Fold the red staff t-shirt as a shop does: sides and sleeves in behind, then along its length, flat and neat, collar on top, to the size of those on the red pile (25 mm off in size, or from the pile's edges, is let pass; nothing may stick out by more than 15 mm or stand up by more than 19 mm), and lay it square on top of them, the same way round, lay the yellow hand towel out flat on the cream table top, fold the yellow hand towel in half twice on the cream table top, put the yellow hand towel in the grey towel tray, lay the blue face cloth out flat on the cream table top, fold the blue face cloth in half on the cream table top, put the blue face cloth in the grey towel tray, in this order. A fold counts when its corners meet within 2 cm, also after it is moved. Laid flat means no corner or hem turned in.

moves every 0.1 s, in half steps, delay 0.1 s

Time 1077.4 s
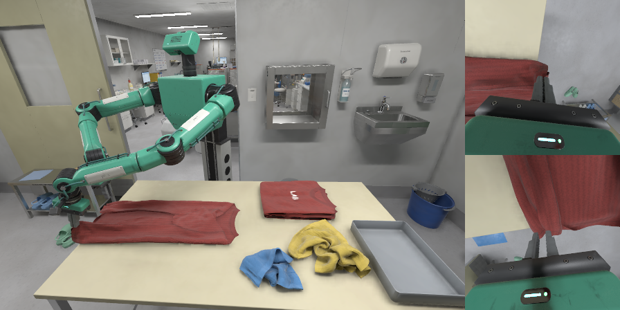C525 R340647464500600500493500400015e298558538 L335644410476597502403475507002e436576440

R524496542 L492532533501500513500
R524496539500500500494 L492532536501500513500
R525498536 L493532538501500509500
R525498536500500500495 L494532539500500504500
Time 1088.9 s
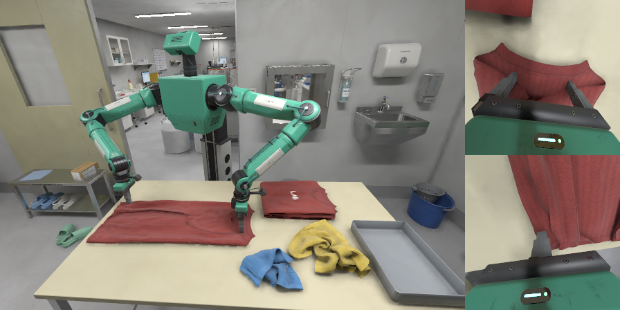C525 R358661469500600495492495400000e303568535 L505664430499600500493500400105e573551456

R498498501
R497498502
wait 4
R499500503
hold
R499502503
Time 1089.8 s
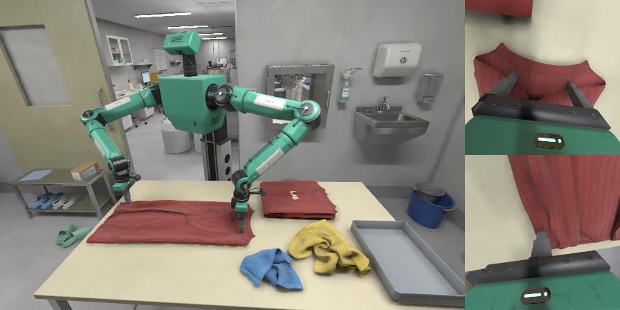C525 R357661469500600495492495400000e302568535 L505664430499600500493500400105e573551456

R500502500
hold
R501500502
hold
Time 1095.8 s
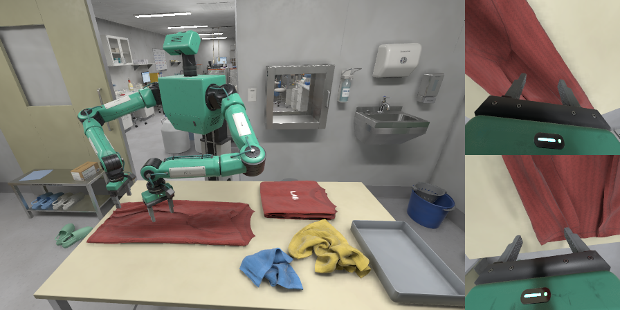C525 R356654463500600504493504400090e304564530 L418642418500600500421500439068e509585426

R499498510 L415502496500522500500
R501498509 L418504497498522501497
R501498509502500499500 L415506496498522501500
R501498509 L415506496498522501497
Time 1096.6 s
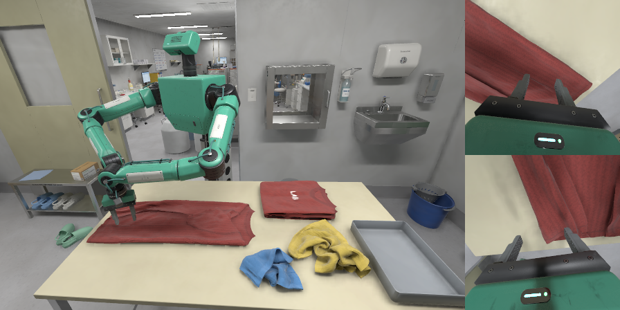C525 R356654466500600507492507401090e304564531 L380646416500600500405500470054e470585428

L418514497500526500500
R499500503503500501500 L419516499498528501496
R501502502 L429518500499530503500
R504504502 L438520499499530503500
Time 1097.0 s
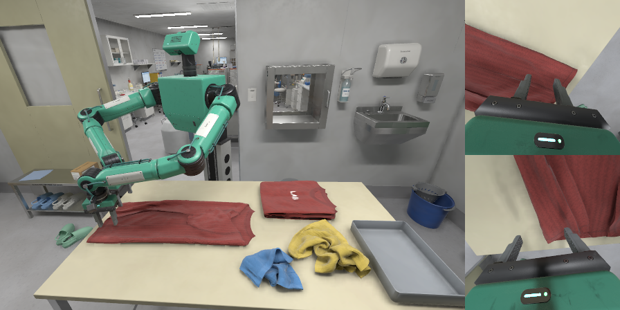C525 R356654467501600508493508401090e304564530 L364649415500600500401500487047e455584432

R504510502 L455524500498524501500
R501516502 L468532501498518501500
R501520502 L480538503498510501500
R503520501 L489538502498504501497
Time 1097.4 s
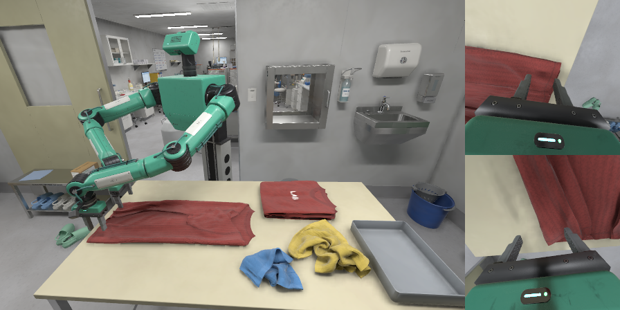C525 R356657467500600508493508401090e305566530 L352655415500600500400500506047e441583440

R503514501 L496528500
R503508501 L501516502
hold
R503500501
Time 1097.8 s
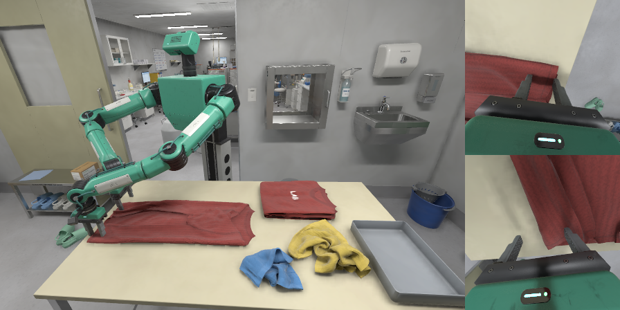C525 R356661467500600508492508401090e305568530 L350662415500600500400500508044e437584444

L503498501
hold
hold
hold
hold
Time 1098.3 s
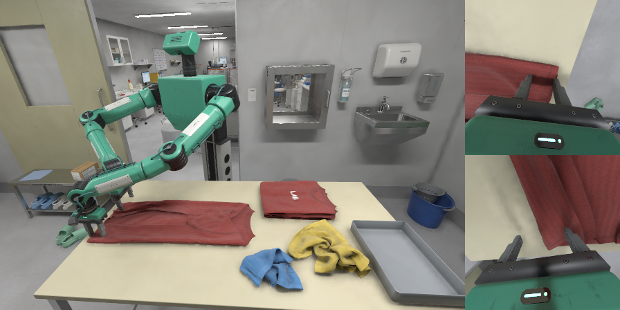C525 R356661467500600508492508401090e306568530 L350662415500600500400500508044e437585444

hold
R503498501 L506498501
L507498500
hold
L504496502
hold
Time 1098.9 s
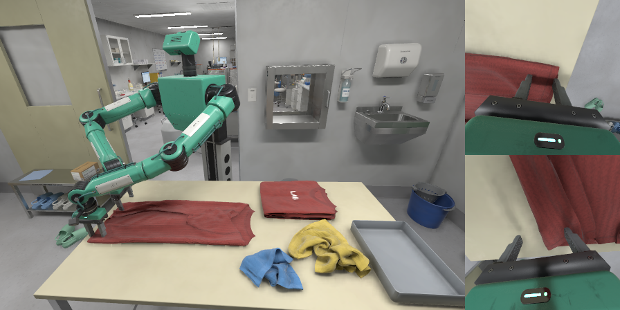C525 R356661467500600508492508401090e306568530 L351662415500600500400500508044e438585444

hold
hold
R504500502 L503500501
hold
R503500501
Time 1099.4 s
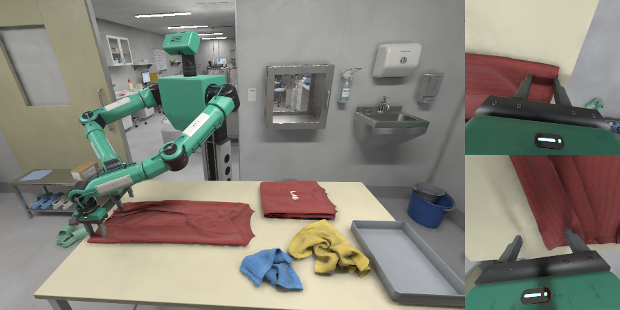C525 R356661467500600508492508401090e306568530 L351663415500600500400500508044e437585444

L504500502
R501500502
R501500502 L503500501
hold
R503500501 L502500503
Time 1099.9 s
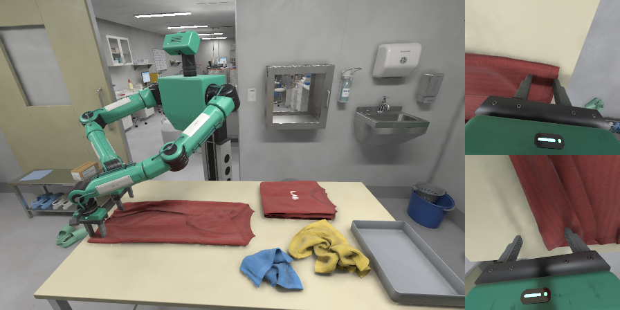C525 R356661467500600508492508401090e306568530 L351663415500600500400500508044e437585444

L504500502
R503500501
R501500502 L503500501
R501500502
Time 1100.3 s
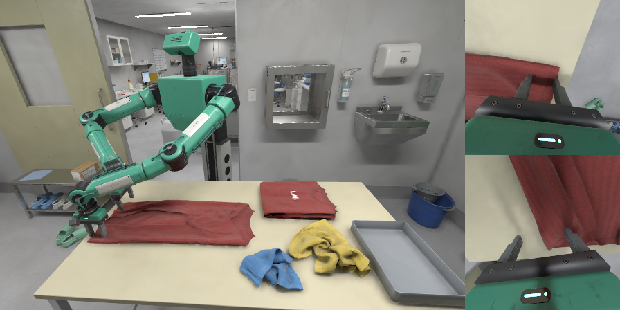C525 R356662467500600508492508401090e306568530 L351664415500600500400500508044e437585444

R501500502
hold
R503500501
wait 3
R501498506
R502498511
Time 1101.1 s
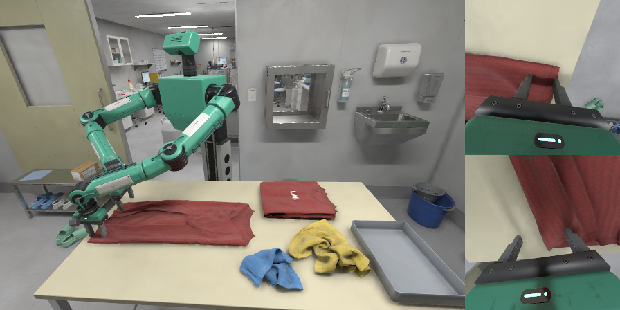C525 R356662467500600508492508401090e306569530 L351664415500600500400500508044e437585444

R503498512
R502498515
R503498517
R503498517
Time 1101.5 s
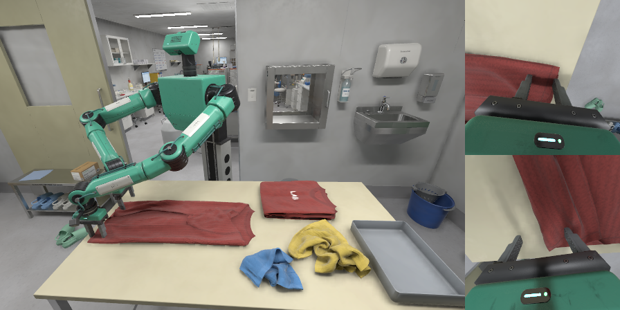C525 R357662470500600508492508401090e305568531 L351664415500600500400500508044e437585444

R503498517
R503498517
R502500515
R502500515
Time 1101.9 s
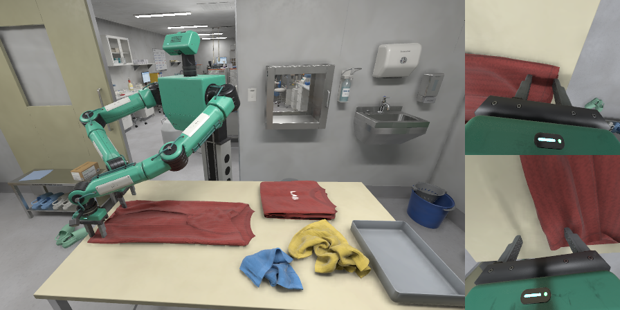C525 R357662474500600508492508401090e303568534 L351664415500600500400500508044e437585444

R501498513
R502498511
hold
hold
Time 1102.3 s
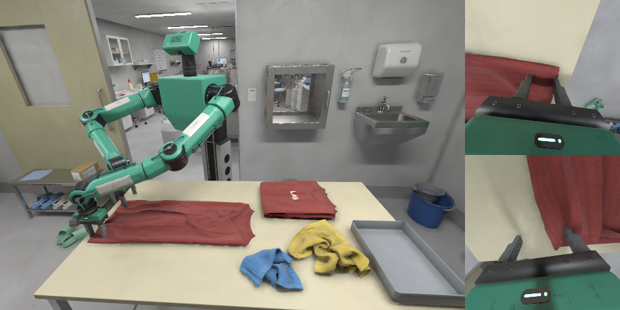C525 R357662476500600508492508401090e303568535 L351664415500600500400500508044e437585444

hold
R503490501500502500500
R503478501497506499495
R502466499496512500500
R501460497496518500496
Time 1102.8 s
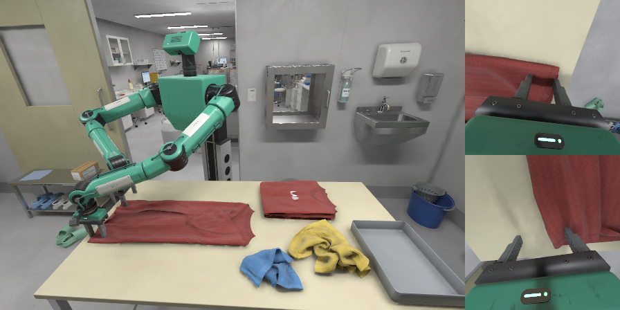C525 R357660475501600507490507401085e302567536 L351664415500600500400500508044e437585444

R501468494497524502500
R501482494498528501496
R501492494498532501500
R501494494498532501496
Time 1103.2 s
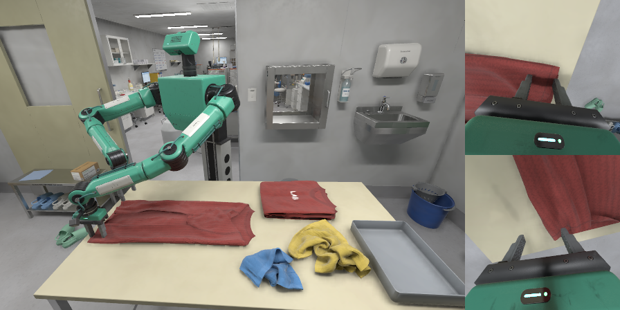C525 R357653474501600504473505404077e300565537 L351664415500600500400500508044e437585444

R500494493498532501500
R499494491498532501496
R499494491498532501500
R499494491498530501496e502500496
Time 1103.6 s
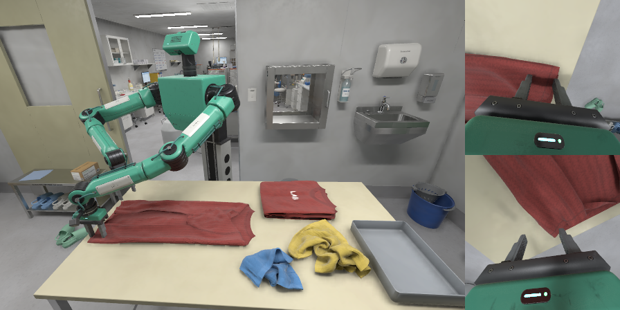C525 R356652473501600503450503413069e300566538 L351664415500600500400500508044e437585444

R499496491497532502500e502500496
R499496491497532502497
R499496491498532501500
R499496491498532501496
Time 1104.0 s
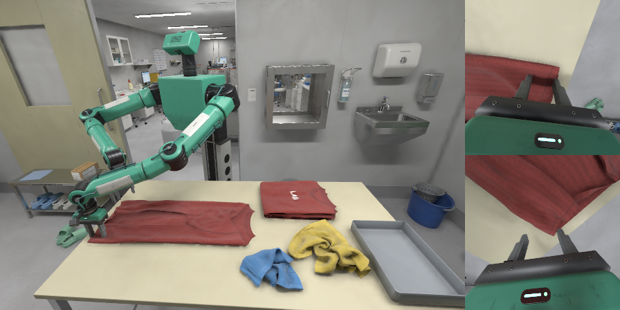C525 R356652471501600501431501428062e301567538 L351664415500600500400500508044e437585444

R499498491498530501500
R502500492498530501500
R502500492500532500500
R500500493500532500495
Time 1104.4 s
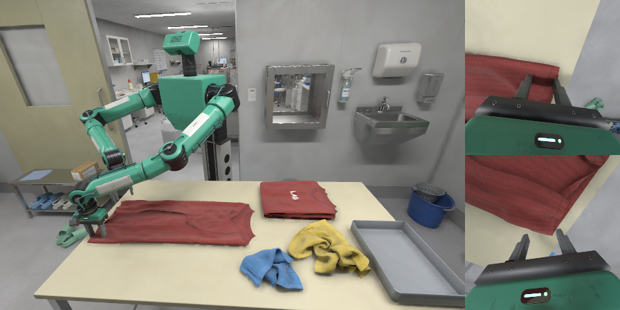C525 R355652468500600499415500447058e301568538 L351664415500600500400500508044e437585444

R499500491500532500500
R501500490501532502500
R501502490501532502500
R500504493500532500495
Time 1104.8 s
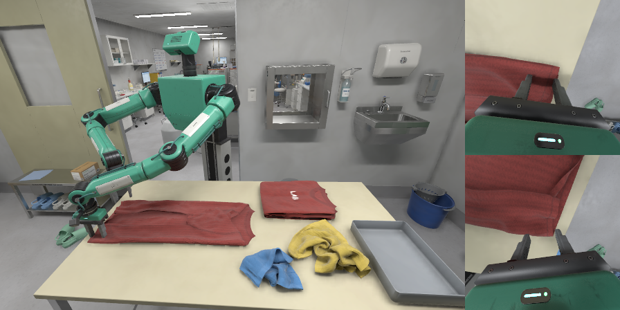C525 R355652466500600500405500469053e302570537 L351664415500600500400500508044e437585444

R500504493500530500500
R501504494498530501497e504504495
R501504497498532501500
R501506497500530500500
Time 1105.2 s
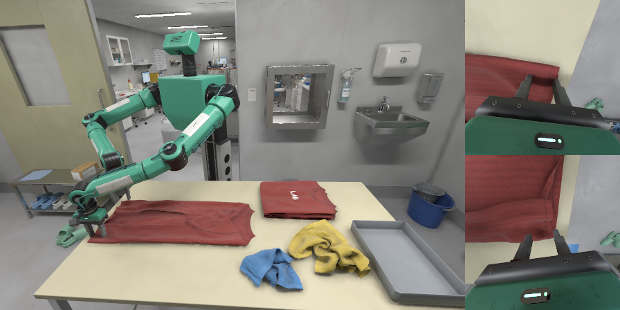C525 R354653465500600500400500493045e303572537 L351664415500600500400500508044e437585444

R502526499500518500500
R503542501500506500500
R503540501
R503524501
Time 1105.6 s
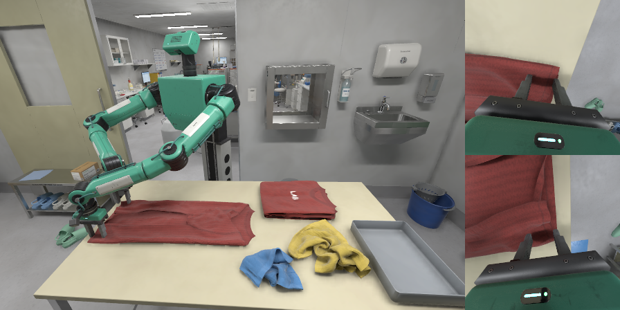C525 R354659464500600500400500508045e304576537 L351664415500600500400500508044e437585444

R503510501
hold
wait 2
R501500502
R501502502 L504502502
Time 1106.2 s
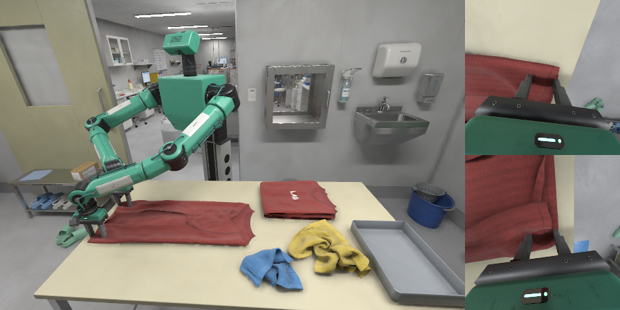C525 R354663464500600500400500507045e305578537 L351664415500600500400500508044e437585444

R503504501
R503506501 L503502501
R501506502 L503504501
R501506502
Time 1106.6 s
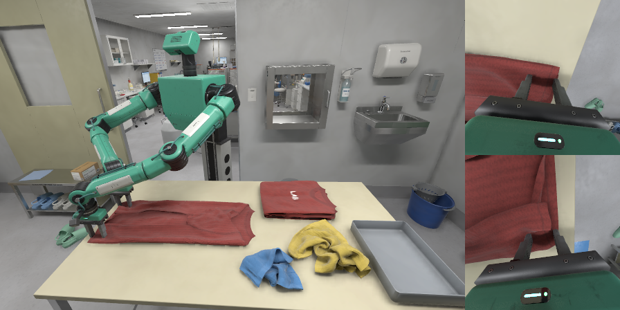C525 R354663464500600500400500507045e305578537 L351664415500600499400500508044e437585445

hold
L503504501
L503506501
R501504502
L504504502
hold
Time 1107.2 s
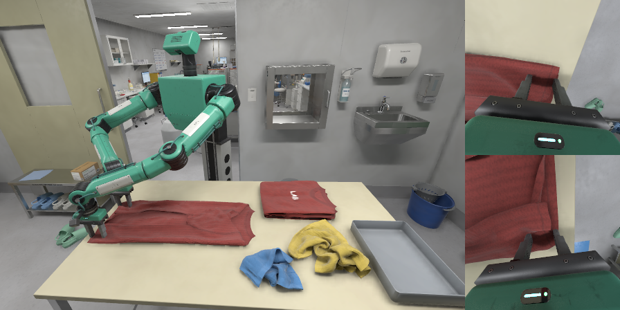C525 R354663464500600499400500507045e305578537 L351664415500600500400500508044e436585445

hold
R503504501501500502494 L504504502500500500495
R506504501 L506504501
R506504501501500502495 L507504500500500500490
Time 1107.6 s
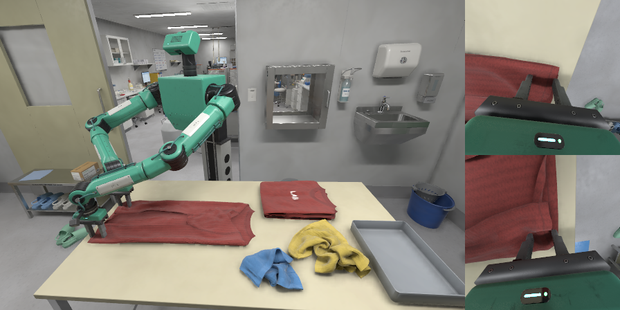C525 R355663464500600500400500507039e306578536 L351664415499600499400499508039e437585445

R506506501 L510506501
R506506501500500500495 L510504501500500500496
R508504502 L512504500
R508504502501500502495 L512506500500500500494
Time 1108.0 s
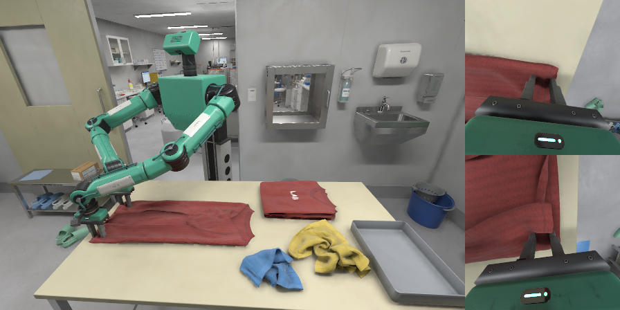C525 R356663464501600500400501507029e306578536 L352664415499600499400499508030e439586443

R508506502 L512506500
R507506500500500500495 L510504501502500499495
R508504502500500500500 L510504501
R508504502501500502495 L510506501500500500495
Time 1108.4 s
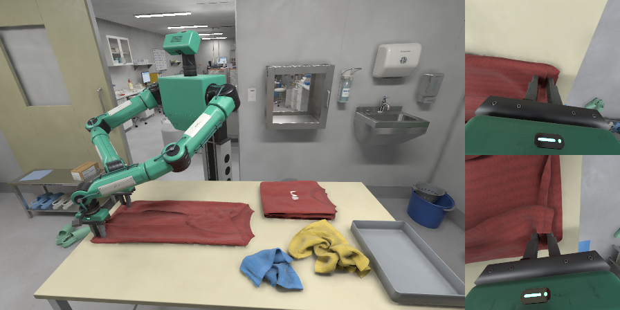C525 R357663464501600500400501508019e306579536 L353664415500600500400500508019e440586443

R510506501 L512504500
R510506501500500500493 L512504500500500500493
R510504501500500500493 L512506500500500500493
R510506501 L510506501
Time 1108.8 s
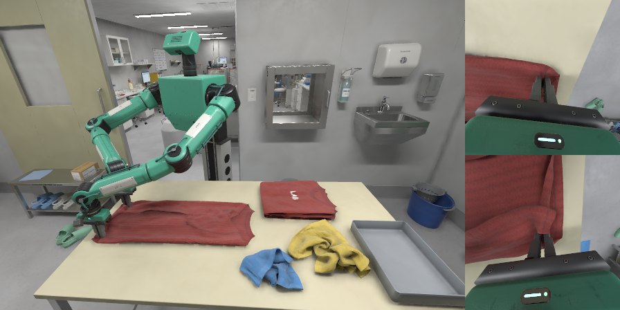C525 R358663464500600500400500508008e307579535 L355664415499600500400499508006e441587442

R510506501 L510504501
L510506501
L507506500500500500495
R504504502
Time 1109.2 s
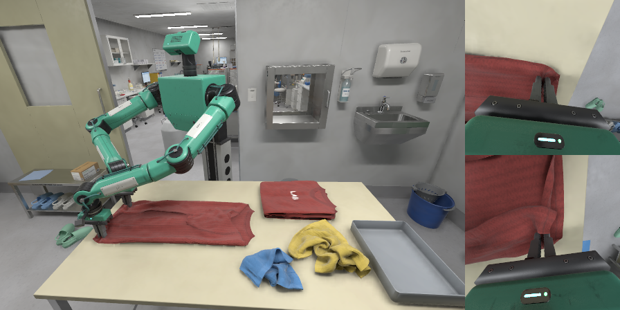C525 R359663464500600500400500508008e307579534 L356664415499600500400499508003e443587441

hold
R504506502
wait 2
R506500501 L507498500501500497500
R508492502 L510490501
R512486500 L512482500
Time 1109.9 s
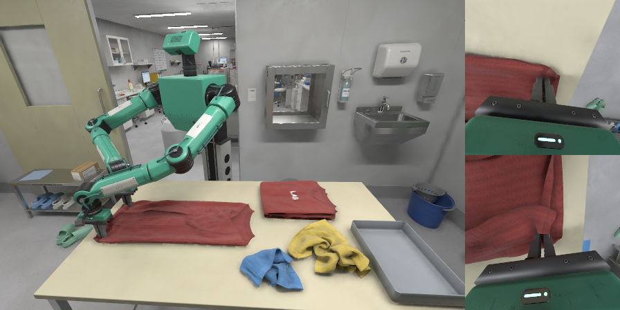C525 R360663464500600500400500508007e307579534 L356664415500600500400500508003e443587441

R514478500500500500495 L514474500
R517476501 L517472501
R522478501 L522476501
R523480500 L523480500
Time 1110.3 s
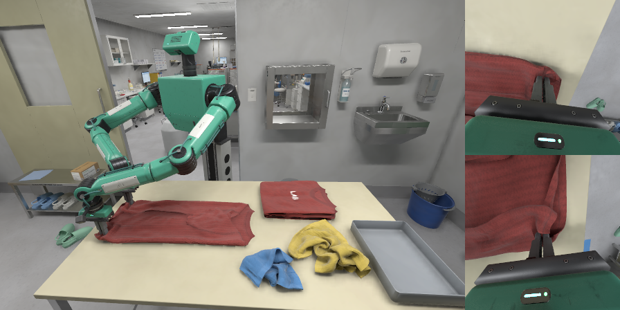C525 R363659464500600500400500508004e307578533 L359659414500600500400500508003e447586438

R521482499 L523482500
R519484500 L519484500
R517488501 L516488499
R510492501 L510492501
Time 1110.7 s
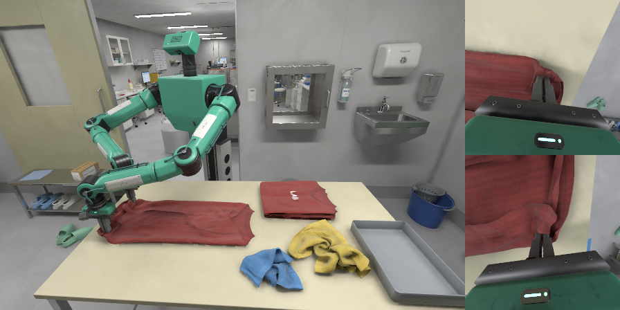C525 R367655463500600500400500508004e308577531 L364656414500600500400500508003e453586434

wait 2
R501500502 L501498502
hold
L503498501500498500500
hold
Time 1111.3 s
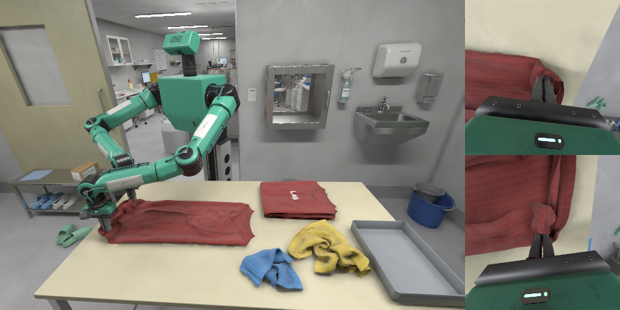C525 R368655463500600500400500508004e309577531 L364655414500600500400500508003e454586434

L501498502
hold
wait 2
L501498502
R494504501 L494502501
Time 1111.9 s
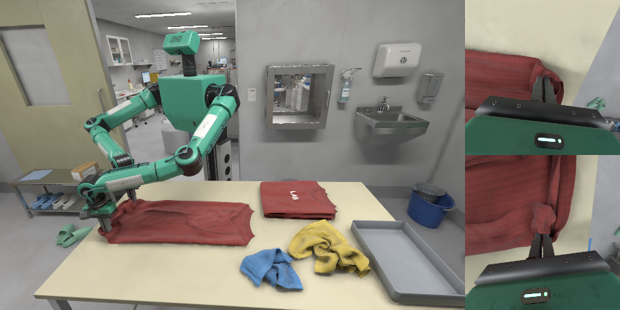C525 R368655463500600500400500508004e309577531 L364655414501600500400501507003e454586434

R487510501 L486508504
R480514503 L479512504
R479516504 L477516505
R479516504 L479516504498500501500
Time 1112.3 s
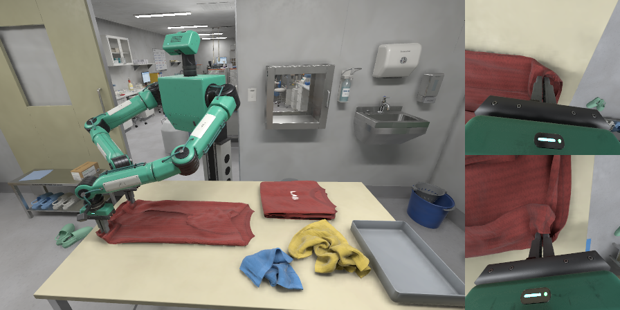C525 R364658463500600500400500508004e308577532 L360657414501600500400501507003e450586436

R480516503 L482518504
R485516502 L485518502
R489514502500500500510 L489516502500500500511
R491508501 L492508503
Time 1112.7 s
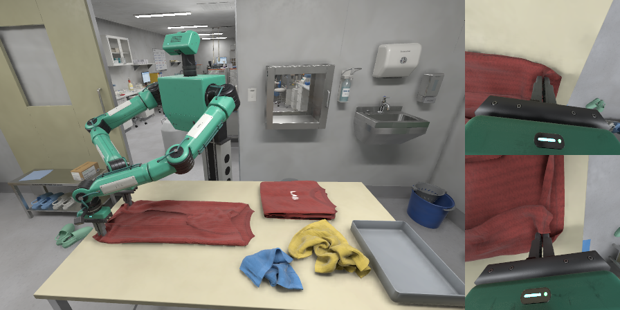C525 R360662464500600500400500507014e307579535 L356662415501600500400501507010e443587441

R494502501500500500514 L495500503500500500518
R494498501 L494496501
R491496501500500500514 L492496503498500501514
R491496501 L490496504
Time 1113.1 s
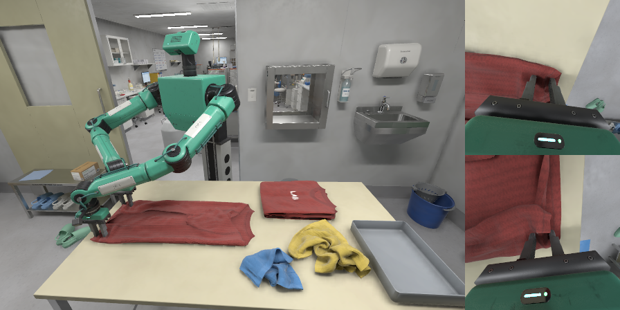C525 R358662464500600500400500507039e307579535 L354663415501600500400501507038e441586442

R492494503500500500512 L492494503500500500512
R494492501 L494490501
R494490501500500500506 L496488500501500502506
R496486500 L498486501
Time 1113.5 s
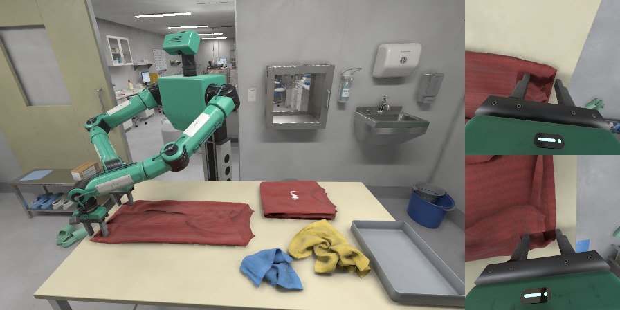C525 R355661464501600500400501507060e305578537 L351661415500600500400500507060e438585443

R497482502 L499482503
R499482503 L499482503
R501484502 L501484502
hold
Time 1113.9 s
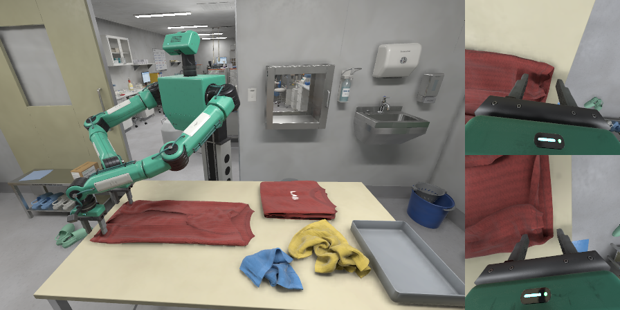C525 R355658464501600500400501508060e304576537 L351658415500600500400500507060e438584443

hold
hold
R503506501499500498500 L504502502499500498500
R503512501498500497500 L504510502499500494500
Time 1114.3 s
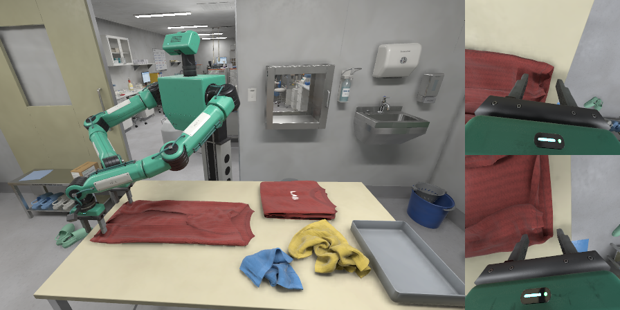C525 R355658464501600500400501507060e304576537 L351658415500600500400500507060e438584442

R503516501500500496500 L504514502500500493500
R500518500499500494500 L501514502500500493500
R502516499499500494500 L503514501499500494500
R501512502500500496500 L504510502499500494500
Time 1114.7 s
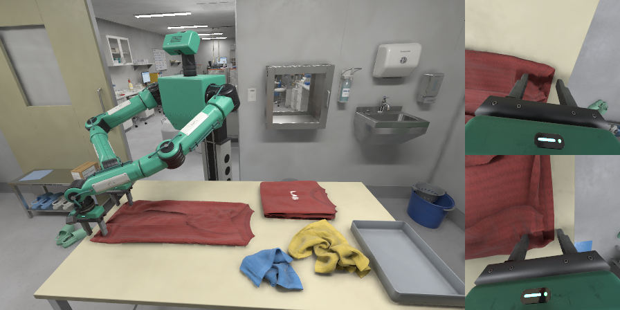C525 R354662464505600499400506508060e305579539 L351662415506600500400506507060e433583447

R503506501
R503502501 L506500501
L506498501
hold
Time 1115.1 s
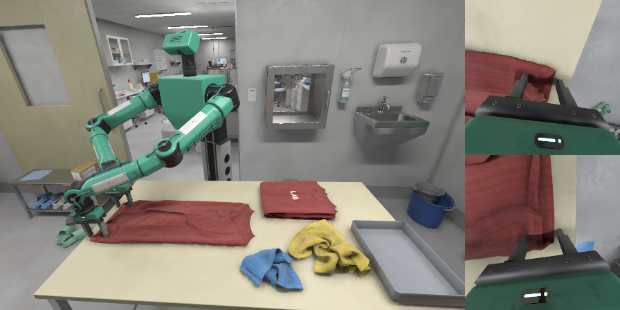C525 R355663464507600499400507507060e305579539 L351663415508600499401508507060e431583448

hold
R501502502 L503500501
R503504501 L504504502
R503506501 L504506502
R503506501 L506506501
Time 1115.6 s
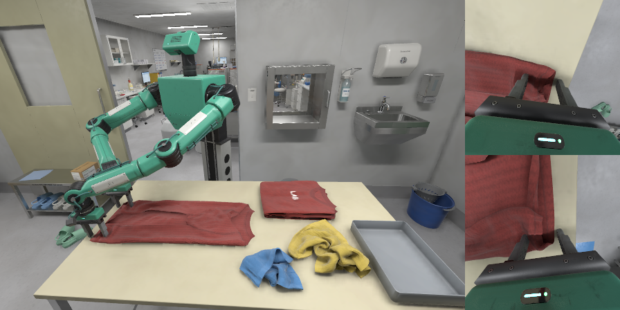C525 R355664464507600499400507507060e305580539 L351664415508600499401508507060e430583449

L504506502
L506508501
hold
R503506501
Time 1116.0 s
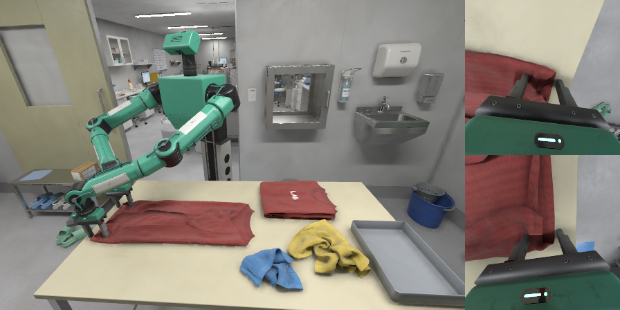C525 R355664464507600499400507507060e305580539 L351664415507600499401507507059e430584449

hold
hold
L506506501
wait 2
R504506502500500500496 L506506501499500498497
R506506501 L507506500
R508506502501500497493 L510506501501500497496
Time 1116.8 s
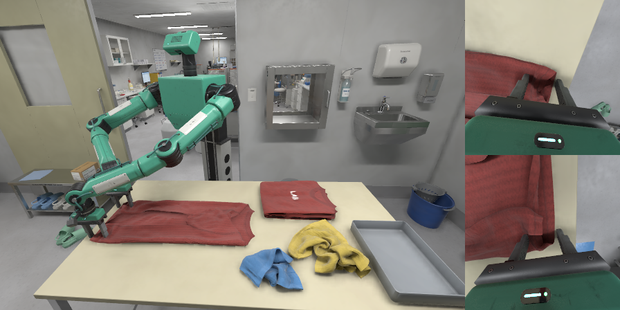C525 R355664464507600499401507507057e305580539 L351664415507600499401507507056e430584449

R508506502 L512506500
R508506502500500500494 L513506501499500498494
R510504501499500498500 L514506500
R510504501501500497497 L514506500500500496496
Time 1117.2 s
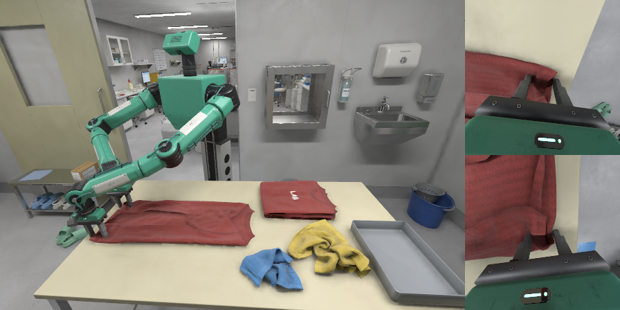C525 R356664464508600499401508508047e305580539 L351664415507600499401507507047e431584449

R508504502 L514506500
R508506502501498497495 L514506500500500496495
R510506501 L516506499
R510504501499500498496 L514506500501500497496
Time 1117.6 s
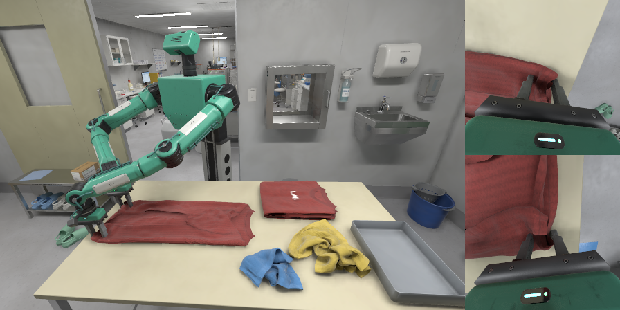C525 R356664464510599499401510507039e305580539 L352664415509600499401509507039e431584448

R513504501501500497500 L516506499500500496500
R510506501500500496496 L514506500500500496495
R510506501500500496500 L514506500500498496500
R508506502501500497496 L514506500500500496496
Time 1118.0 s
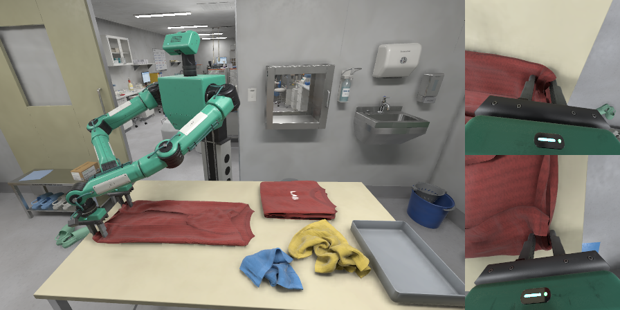C525 R357664464512599499401512507031e305581539 L354664415510599499401510507031e432584448

R510506501501500497500 L514506500500500496500
R510504501501500497495 L513506499500500496495
R513504501 L516508499500500493500
R510504501499500498496 L514506500500500493496
